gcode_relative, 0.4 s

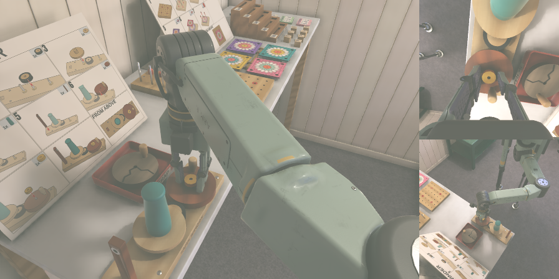R 751 -163 60, 0 0 -100, 98 -18 0, 33. Camera 693 228 485, 4 -76 -64, -100 -6 1

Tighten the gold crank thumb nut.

G91 G1 X0.1 Y0.4 Z-0.2 A0.0 B0.0 C20.7 S16.4
